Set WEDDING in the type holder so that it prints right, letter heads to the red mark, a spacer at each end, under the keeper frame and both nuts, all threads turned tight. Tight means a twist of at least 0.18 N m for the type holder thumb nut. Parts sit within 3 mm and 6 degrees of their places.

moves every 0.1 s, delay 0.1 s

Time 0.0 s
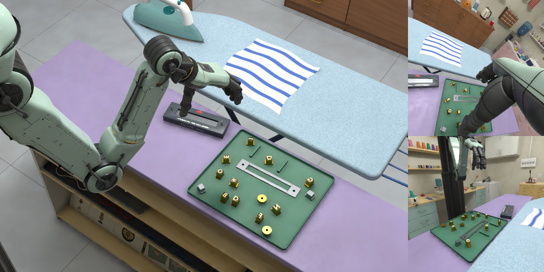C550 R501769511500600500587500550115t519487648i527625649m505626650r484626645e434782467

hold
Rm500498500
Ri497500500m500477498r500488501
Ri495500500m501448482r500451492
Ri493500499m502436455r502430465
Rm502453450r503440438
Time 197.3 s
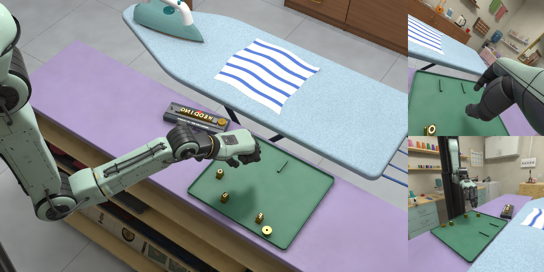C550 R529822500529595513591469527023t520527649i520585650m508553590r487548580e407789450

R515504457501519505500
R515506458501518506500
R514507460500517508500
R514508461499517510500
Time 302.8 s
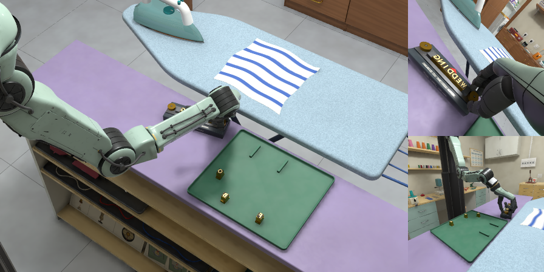C550 R512838556502600503515496599020t519537649i531576651m508574650r487548579e441777475

Rt500501499i500496499m500499499
Rt502516495i498488497m499493496r500500499
Rt504530488i497482494m499486493r500500496
Rt505539483i496477492m499482491
Rr500500496
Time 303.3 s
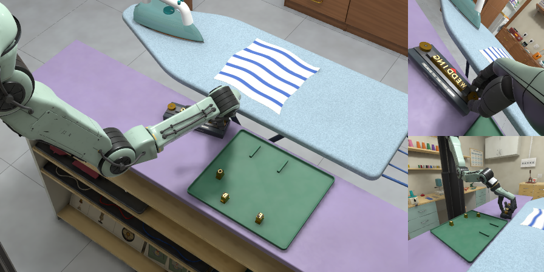C550 R513839556502600503515496599016t519538648i531575650m508572649r487548576e441777475

R499500500500505501500t505538483i497477491r500500497
R499500500500512501500r500500497
R499500500500517500500t505537484i497478491m499484492r500501497
R499500500500518500500t506535485i496480492m499484493r500501497
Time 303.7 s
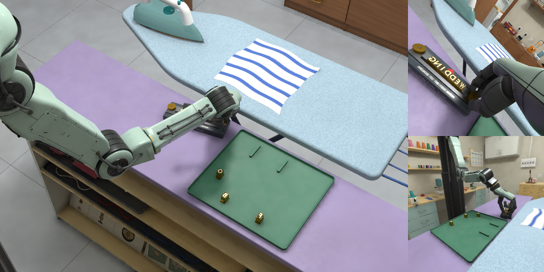C550 R512839556501600503530496595015t517539648i533573650m508572649r487549572e438779474

R499500500500518500500t508534486i495481493m499484493r500501497
R500500500500518500500t509532487i495483494r500501497
R500500500500519500500t511531487
R500500500500519500500t513531488i497485494m499484492r500501498
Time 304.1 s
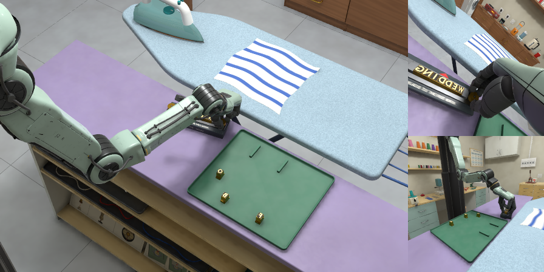C550 R512839556502600503555496583014t513540648i532572650m508573650r487550569e432781472

R499500500500518501500t513530489m499485493r500502499
R499500501500518501500t513528489i496484494m499488494
R499499501500519500500t514527490
R499499501500519500500t516527490m499489495
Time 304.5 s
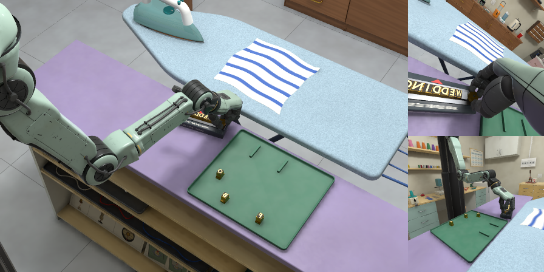C550 R512839556501600503576497565012t511541647i532573650m508571649r487552567e429782473

R499499501500514500500
Rt519528490i495483494
hold
hold
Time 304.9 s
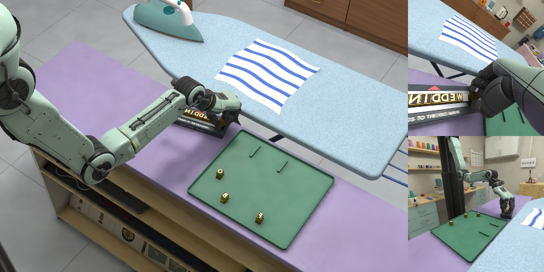C550 R512839556502600503583497556014t517539648i532573650m507572649r487552568e428782473

R501500500t513527490i496484494
Rt505514496i498492497m500493497
Rt499500500i501500500m500499500
Ri500501500m500501500
Rt499500500
Rt500500499i499501500m500501500
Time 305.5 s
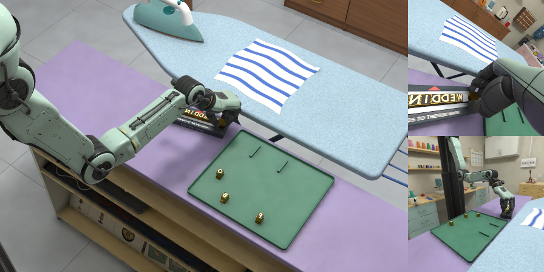C550 R512839556502600503583497556018t518537649i532575651m507573650r487552568e428782473

Rt500500499i500501500m500502500
Rt500496499i500505499m500506500r500499501
Rt501492500i499509499m501509500r500498506
Rt502492500
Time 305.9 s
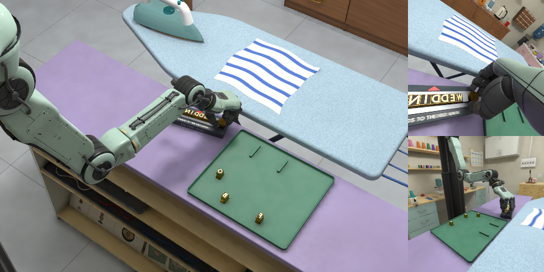C550 R512839556502600503583497555028t518533648i531580650m507579650r487551569e428782473

Rt502496501i499504500r500499506
Rr500499506
Ri500499500r500499506
R500500500500493500500r500499504
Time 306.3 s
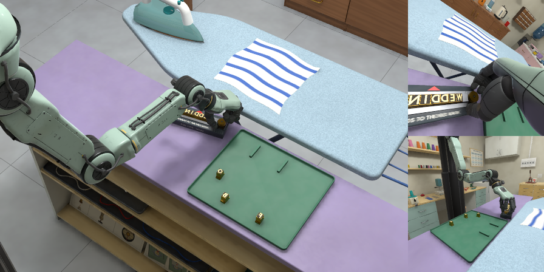C550 R512839556502600503583497555036t519529649i531584650m508583650r487549578e428782473

R500500500500483499500
R500500500500476499500
R500500500500474500500
R500500500500473500500
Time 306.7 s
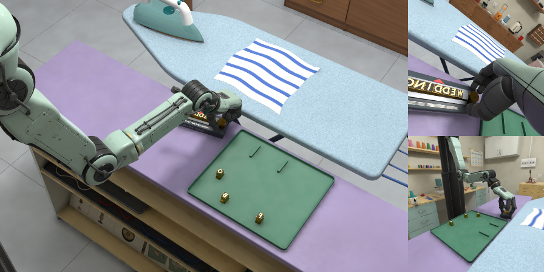C550 R512839556502600503561497579036t519529649i531583650m508583650r487548579e431781472

R500500499500473499500
R501499499500472499500
R500499500499471500500
R500499500500479500500
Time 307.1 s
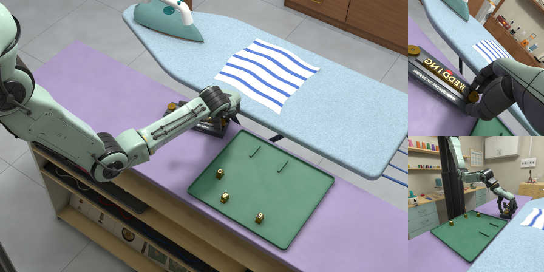C550 R512839556503600503522497597036t519529649i531583650m508583650r487548579e439778474

R501500500500491501500
hold
Rt500501500
Rt500505500i500497500m500496500
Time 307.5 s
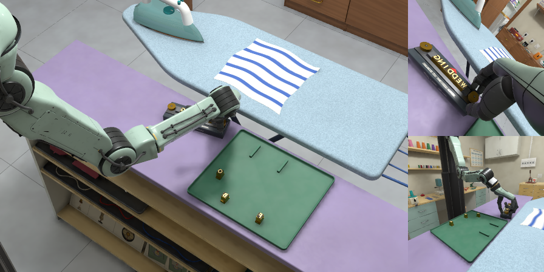C550 R512839556502600503514497599035t519529649i531583650m508583650r487548579e442777475

Rt500508500i500493500m500493500
Rt500510500i500490500m500490500
Rt500511500i500489500m500489500
Rt500505498i500499499m500498499
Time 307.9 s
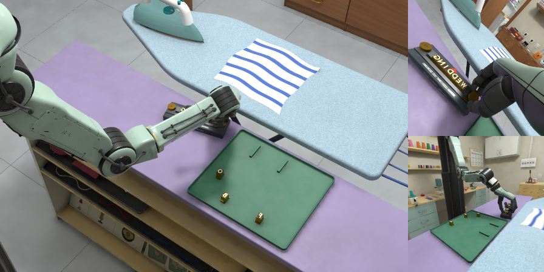C550 R512838556501600503515497599019t519537649i531576651m508574650r487548579e442777475

Rt502519493i498492497m500494496r500500497
Rt504533486i497486494m499488493r500500496
Rt505536484i497482493m499485492
R499499501500506500500t505536484i497480493m499484493r500500497
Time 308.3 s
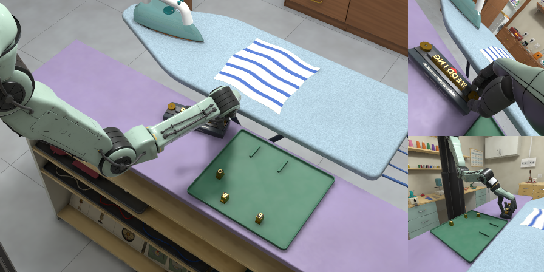C550 R512839556501600503515497599016t519540648i530576649m508573649r487549576e441777475

R499499501500513500500r500500497
R500499501501517500500r500500497
R500499501501518500500t507536484r500501497
R501499500500519500500m499483492r500501497
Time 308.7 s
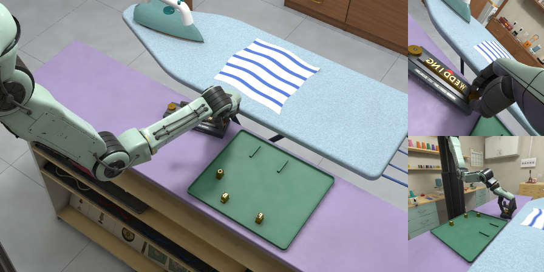C550 R512839556501600503537496593015t515540648i530574649m508574649r487549572e436780473

R501499500500519500500
R501499500500518500500t512536484i498483494r500501497
R500499501500518500500
R499499501501518500500i497482493m500487494
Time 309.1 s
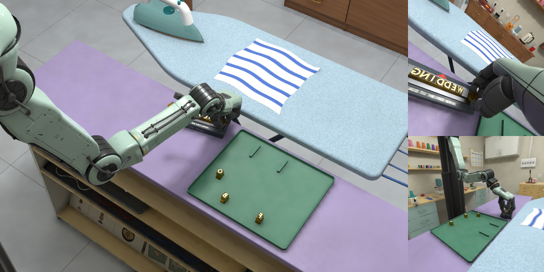C550 R512839556501600503561497579012t514541647i532574649m507570648r487550569e431781472

R499499501501519500500t514535485r499502499
R500499502500519500500
R500499501500518500500
R500499501500513500500t518535485i496482493
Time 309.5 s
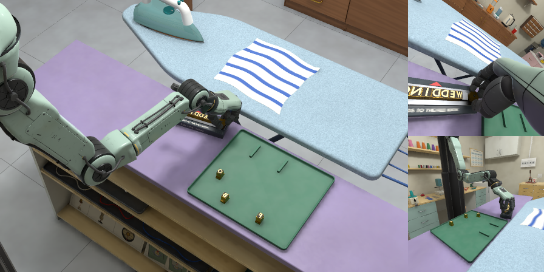C550 R512839556502600504580496559012t510542647i532574649m506571648r486552568e428782472

hold
Rt521534485
hold
Rt517531488i496484494m500489495
Rt509515496i498493498m500495498
Rt499500500i499500500m500499500
Ri500501500m500501500
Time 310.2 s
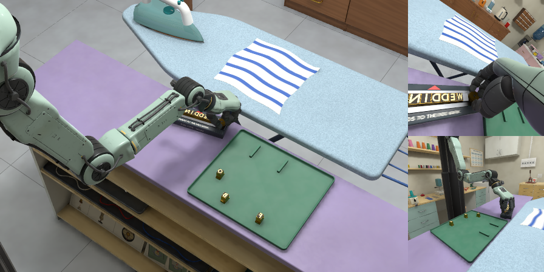C550 R512839556502600504583496556013t510541647i532573649m506572648r486552568e427782473

Rt501500500i500501500
Rt502500500i500501500m500501500
Rt502499500i500502500m500502500
Rt503494500i500506500m500507500r500499502
Rt508489501i499510500m501510501r500498506
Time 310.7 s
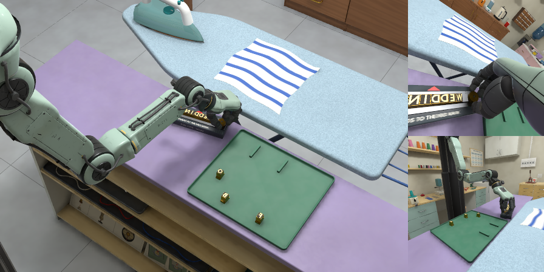C550 R512839556502600503583496555019t509538647i532577650m506574648r486552568e427782473

Rt509490501i499507500
Rt506496501i499502500m501504501r501499507
Rr501499506
Rt501501500m501500500r501498505
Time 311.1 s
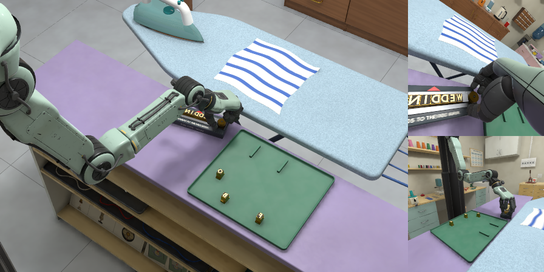C550 R512839556502600503583496555036t518528648i531584650m507583649r486550575e427782473

R500500500500492500500r500499503
R500500500499482500500
R500500500499476500500
R500500499500474499500
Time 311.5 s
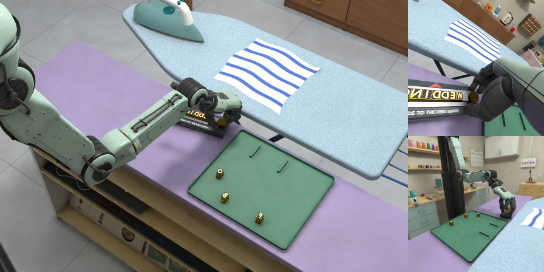C550 R512839557502600503572497569035t519529648i531583650m508583649r487549579e430782473

R500500499500473499500
R500500500500473500500
R500500500500471500500
R500500500500471500500
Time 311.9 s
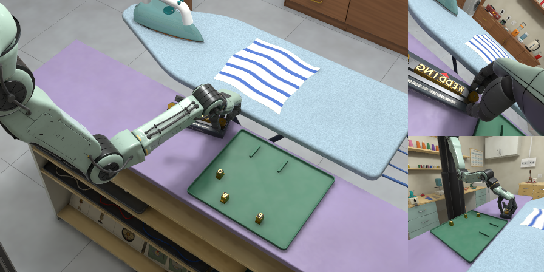C550 R512839556502600503538496593035t519529648i531583650m508583649r487549579e437779473

R501499500500480500500
hold
hold
hold
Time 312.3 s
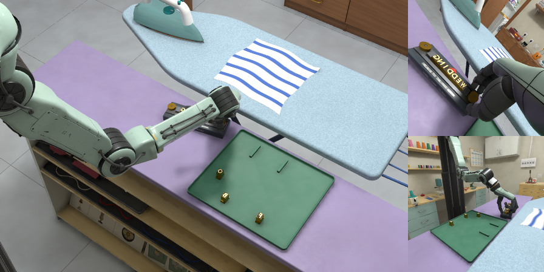C550 R512839556502600503515496599035t519529648i531583650m508583649r487549579e441777475

Rt501503500i499497500m500496500
Rt501507500i499493500m500493500
Rt500510500i500490500m500490500
Rt500510500i500489500m500489500
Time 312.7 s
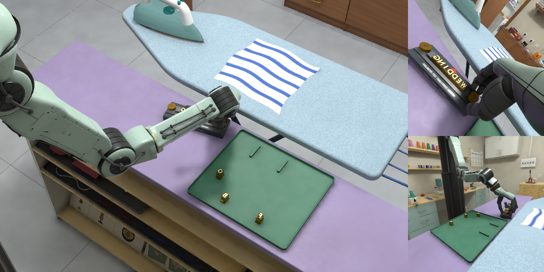C550 R512839556502600503515496599026t520533648i530578650m508578650r487549579e441777475

Rt500509500i500499500m500496500
Rt500502499i499498499m500499499
R499501499t502518494i498491497m499493496r500500498
Rt504531487i498483494m499485492r500500496
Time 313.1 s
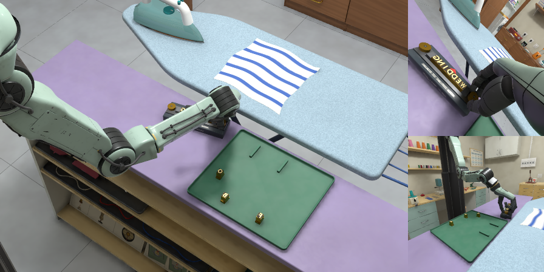C550 R512838556502600503515496599019t519537649i531576650m508574650r487549579e441777475

Rt505536484i497480492m499482491
Rr500500497
R499500500500506500500t505536484i497479492m499482492r500500497
R499500500500513500500r500500497
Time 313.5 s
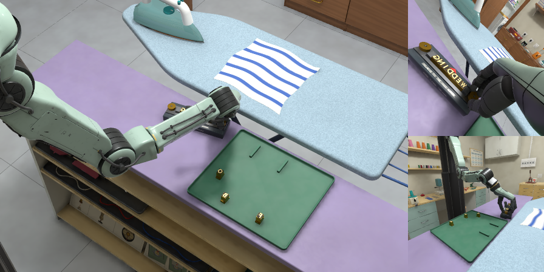C550 R512839556502600503517496599016t519539648i530575650m508573649r487549575e440778474

R499500500500517501500r500500497
R499500501500518501500i496480493r500501497
R500500500500519500500
R500500500500519500500t510536484i496482493r500501497
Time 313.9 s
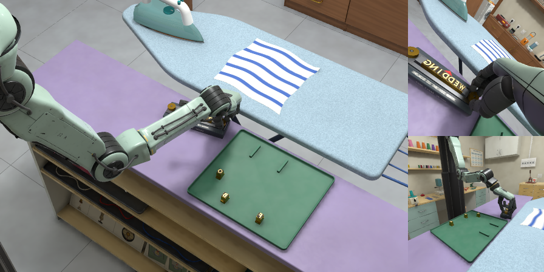C550 R512839556501600503541497591015t515539648i532573649m509574650r487549571e434780473

R500500500500518500500t512535485r500501497
R500500500500518500500t514534486i496484494
R501500500500519501500
R500500500501519501500t516533487r500501499
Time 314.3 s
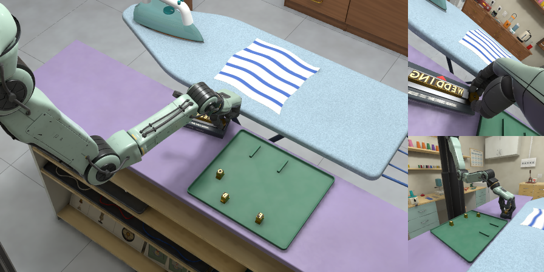C550 R513839556502600503564497576013t513540647i531573649m508572649r487551568e430782472

R499500500500518500500t516532487m499486493
R498500501500518500500t517531488m499487494
R499500501500513500500t518530488m499487494
Ri497483494
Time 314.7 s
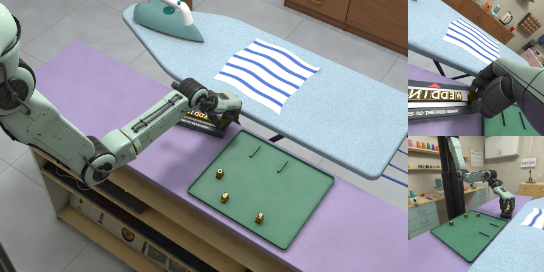C550 R512839556502600504582496557013t511540647i531573650m508571649r487551567e428782473

Rt520529489m499487494
Rm499489494
Rt515524491i497484494m499495497
R497499505t505510497i498492498m500504502
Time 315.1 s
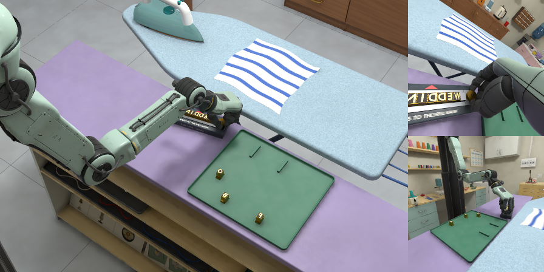C550 R513839555502600503583496555008t516541647i532576651m507560644r487551567e428782473

Rt498499500i499499500m501507504
Ri499499500
Rt500499500i500499499m501507503
Rt500499500i500499499m501508503
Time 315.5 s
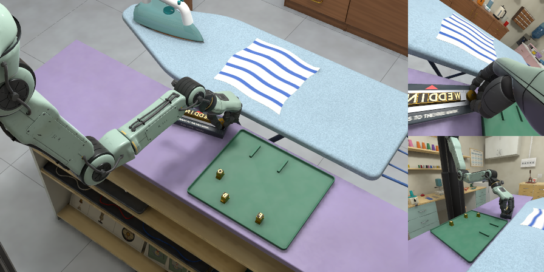C550 R513838555502600503584496555011t514539647i532577651m507562645r487551567e427782473

R498500505t500497500i500501499m501510503
R498500505t501494500i499504499m501518504r500499502
Rt503491501i499508499m501525506r500499506
Rt504493501i498507499m501529506r500499506
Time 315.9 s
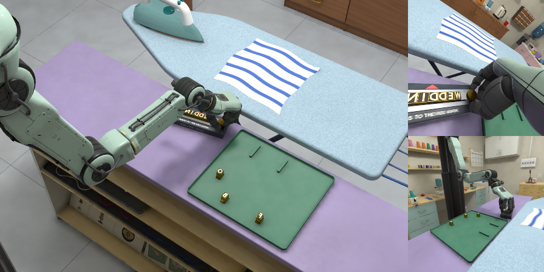C550 R512838555502600504584496555025t515534648i531582650m508574647r487550569e427782473

Rt504496501i499503500m501521504r500499507
Ri500498500m500501500r500499506
Rm500493500r500499505
R501499498500491500500t501500500m500491499r500499503
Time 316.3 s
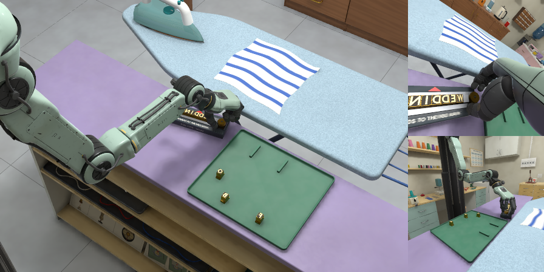C550 R512839557502600503583497555037t518529649i531584649m508588650r487549578e427782473

R500500499499481499500r500499502
R500500500499475499500
R500500501500473500500
R500500500500473500500
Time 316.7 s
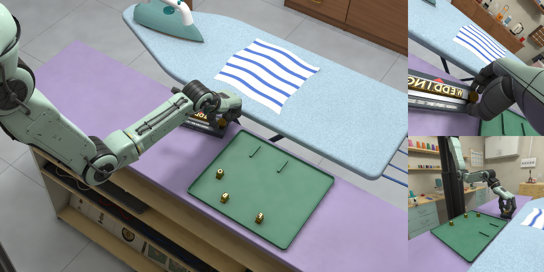C550 R512839556502600503560497580034t519530648i531583649m509583650r487548580e431781472

R500500500500473500500
R500500500500471500500
R500500500500471500500
R500500500500482500500
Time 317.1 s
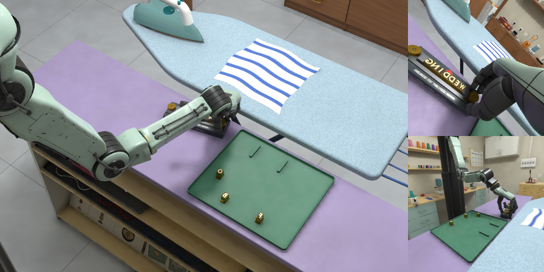C550 R512839556502600503520497598034t519530648i531583649m509583650r487548580e440778474

R500500499500494500500
R499500499
Rm500499500
Rt500504500i500497500m500496500
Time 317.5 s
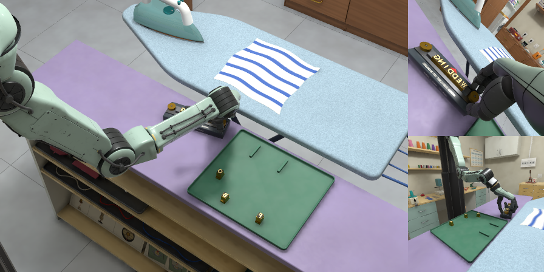C550 R512839556502600503515496599034t519530648i531583649m509583650r487548580e441777475

Rt500507500i500493500m500492500
Rt500510500i500490500m500490500
Rt500511500i500489500m500490500
Rt501503499i499500500m500499499
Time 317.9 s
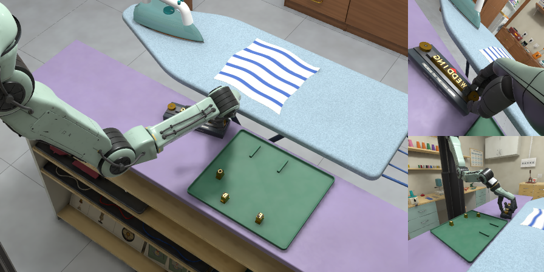C550 R512839556502600503515496599019t519537649i531576650m509574650r487548580e441777475

Rt502515494i498495497m499495496r500501497
Rt504529488i497488495m499489493r500500496
Rt505535484i498483493m499484492
R500499501500506500500t504533486m499485493r500500497
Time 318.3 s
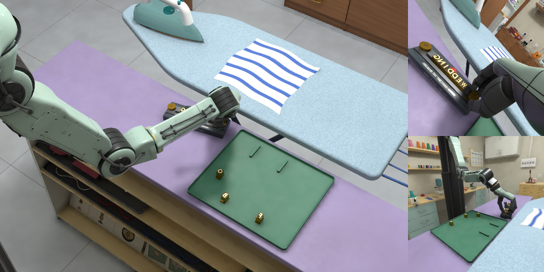C550 R512839556502600503515497599016t519540647i530576649m508574648r487548576e441777475

R499499501500514501500t504534485i498481493m499483493r500500497
R499499501500518501500i497482494r500500497
R500499501501519500500t506534485r500501497
R500499500501519500500t508534485r500501497
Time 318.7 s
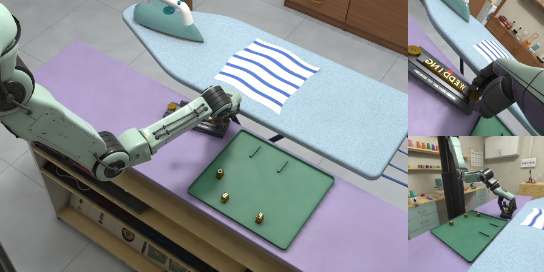C550 R512839556501600503539497592015t515540647i531574649m509574649r487549572e436780473

R500499500500518500500
R501499500500518500500t512534485m498481491r500501497
R501499500500519500500
R500499500500519500500
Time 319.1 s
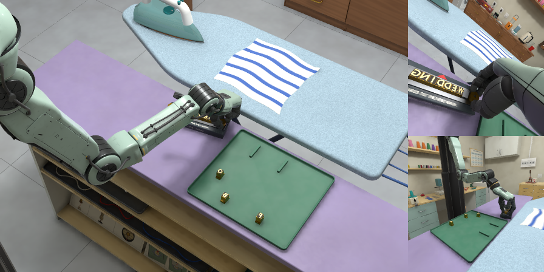C550 R512839556501600503563497578013t513541647i531574649m507571648r487550569e431782472

R499499501500518500500t514534485m500487494r500502498
R499499501500518500500
R499499501500518500500t517534485i496483493
R500498501500512500500
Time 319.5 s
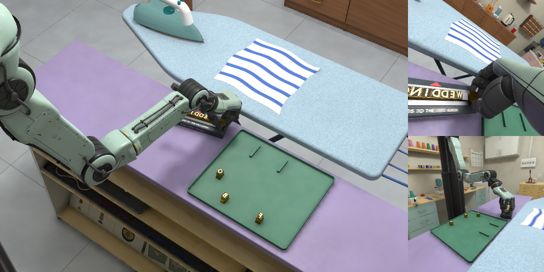C550 R512839556502600503581496559012t510541646i532574649m508571648r487552567e428782473

R500498501500505500500
Rt520534485m499486493
Ri497481493m499489495
Rt514526490i498483494m500497498
